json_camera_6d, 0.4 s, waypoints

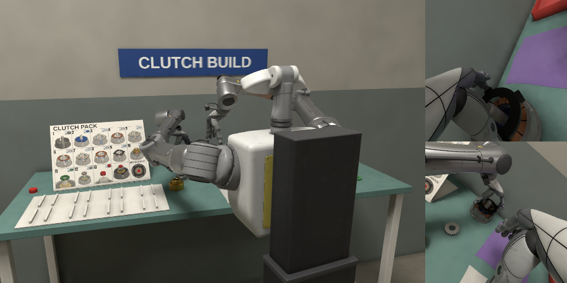R 4 -12 1463, 1 97 25, -37 -23 90, 104, tips 9 -10 133, 25 112 135, 7 113 135, -11 113 131. L -158 58 1729, 5 96 27, -51 25 -82, 104, tips 9 11 132, 28 -141 119, 9 -125 135, -16 -145 116. Base. Camera 564, 0 -97 -25
{"right": {"position": [0.004, -0.012, 1.463], "rotation": [-0.929, 0.097, -0.356, -0.369, -0.227, 0.901], "gripper": 0.104, "thumb": [0.009, -0.010, 0.133], "index": [0.025, 0.112, 0.135], "middle": [0.007, 0.113, 0.135], "ring": [-0.011, 0.113, 0.131]}, "left": {"position": [-0.158, 0.058, 1.729], "rotation": [0.856, 0.100, -0.507, -0.515, 0.251, -0.820], "gripper": 0.104, "thumb": [0.009, 0.011, 0.132], "index": [0.028, -0.141, 0.119], "middle": [0.009, -0.125, 0.135], "ring": [-0.016, -0.145, 0.116]}, "base": [0.000, 0.000, 0.000]}

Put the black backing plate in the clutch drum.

{"right": {"position": [0.005, -0.012, 1.463], "rotation": [-0.929, 0.097, -0.357, -0.370, -0.228, 0.901], "gripper": 0.104, "thumb": [0.009, -0.010, 0.133], "index": [0.025, 0.112, 0.135], "middle": [0.007, 0.113, 0.135], "ring": [-0.011, 0.113, 0.131]}, "left": {"position": [-0.159, 0.072, 1.731], "rotation": [0.857, 0.105, -0.505, -0.514, 0.255, -0.819], "gripper": 0.104, "thumb": [0.010, 0.003, 0.134], "index": [0.027, -0.144, 0.116], "middle": [0.009, -0.113, 0.138], "ring": [-0.016, -0.145, 0.116]}, "base": [0.000, 0.000, 0.000]}
